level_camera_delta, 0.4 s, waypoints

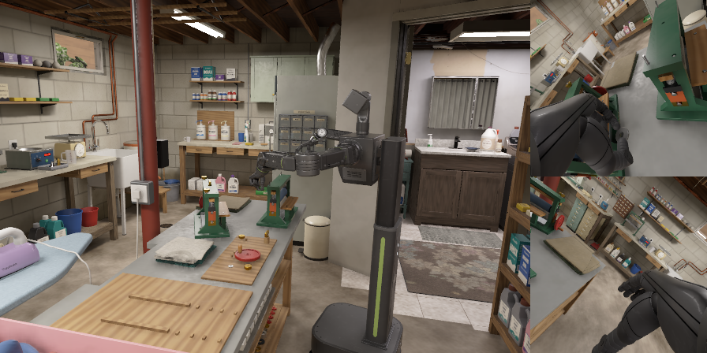R 262 365 2467, -18 98 -5, -97 -17 16, 80, tips 13 -7 104, 17 86 105, 3 85 105, -11 86 102, -23 85 87. L -22 440 1776, 1 100 1, 49 1 -87, 8, tips 14 -24 90, 15 -52 92, 5 -38 54, -8 -35 48, -18 -34 44. Base. Camera 667, 0 20 98, 100 -2 0

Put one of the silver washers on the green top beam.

R500500500500500500501t500499500m500501500r500500500 L539469604499519500492t500496498i501505498m500500500r500501500l500500500 B500500500
